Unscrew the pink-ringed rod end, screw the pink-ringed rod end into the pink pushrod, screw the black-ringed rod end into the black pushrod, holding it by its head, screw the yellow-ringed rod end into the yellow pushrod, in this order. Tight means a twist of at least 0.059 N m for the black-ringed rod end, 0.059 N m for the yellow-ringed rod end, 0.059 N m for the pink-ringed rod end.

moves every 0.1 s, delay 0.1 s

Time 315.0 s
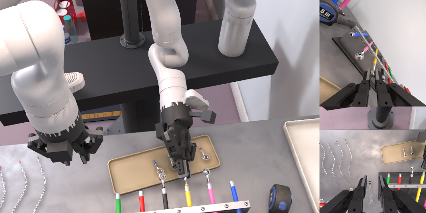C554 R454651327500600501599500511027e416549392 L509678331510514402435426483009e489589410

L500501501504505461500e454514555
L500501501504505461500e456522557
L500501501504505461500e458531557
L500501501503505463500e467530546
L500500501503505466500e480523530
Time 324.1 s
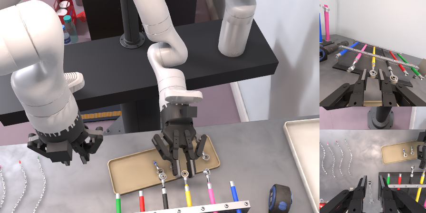C554 R454651327500600500599500511027e416549392 L509679332511515402410459484025e488589411

L500500498497495538500e545500452
L500500498497496534500e537504461
L500500499497496531500e524506474
L499502500497497530484e516507482
L500502499497496533500e526511473
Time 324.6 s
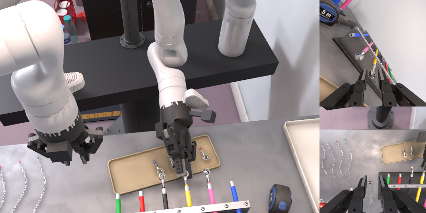C554 R454651327500600500599500511027e416549392 L508678332510515402458411482025e506590393

L501501499497495536500e541518462
L500500499498498515500e518509483
L500500500501503483500e477492520
L499501501503506465500e454484542
L500501501504505461497e450487549
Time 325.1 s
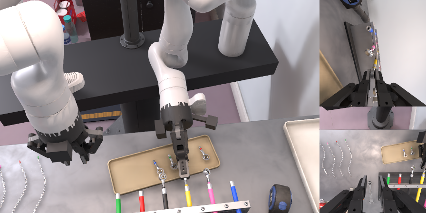C554 R454651327500600500599500511027e416549392 L509678331510514401473405484009e505591393

L500501501504505461500e450493552
L500501501504505461500e452500553
L500501501504505461500e454507553
L500501501504505461500e455514554
L500501501504505461500e456522556
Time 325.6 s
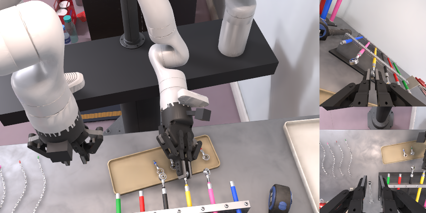C554 R454651327500600501599500511027e416549392 L509678331510515402416449484009e479592421

L500501501503505461500e457531557
L500501501503505462500e460539557
L500501501503505463500e465544554
L500501501503505464500e474541543
L500501501503505464500e483533531
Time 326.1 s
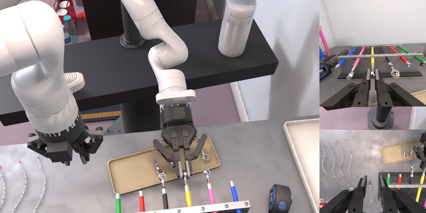C554 R454651327500600501599500511027e416549392 L509678331511515402402518492009e460611448

L500501501503505464500
L500501501503505463500
L500501501503505461500
L500501501504506460500
L500501501503505466500
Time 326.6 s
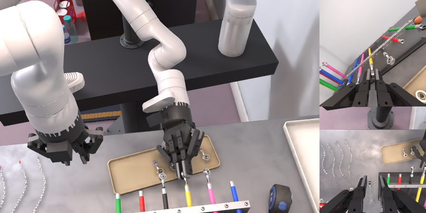C554 R454651327500600500599500511027e416549392 L509678331511514402437577504009e454626459

L500501501502504475500e497514508
L500501501502503480500e499504502
L500501501502503481500e500498500
L500501501502503481500e500499500
L500501501502503481507e501496498
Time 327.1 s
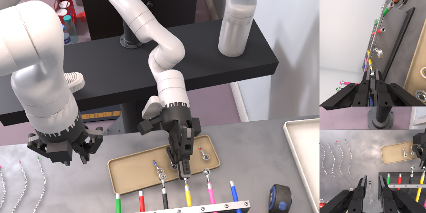C554 R454651327500600500599500511027e416549392 L509678331512513402477597510009e453630462

L500501501502502486500e501494498
Le501495499
hold
hold
hold
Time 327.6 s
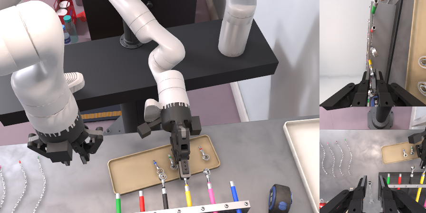C554 R454651327500600500599500511027e416549392 L509678331512513402491599512011e454629461

hold
L499500501501501499529
hold
hold
L501500499
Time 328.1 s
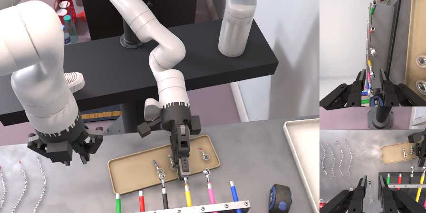C554 R454651327500600500599500511027e416549392 L509678331511514402492599513040e454628461

hold
Le502491495
Le504482491
Le505480488
Le507476485
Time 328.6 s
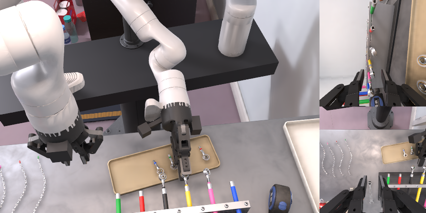C554 R454651327500600500599500511027e416549392 L509679331511514402493599513040e455623457

Le507478484
Le509476482
Le509478483
Le509480483
Le510481482
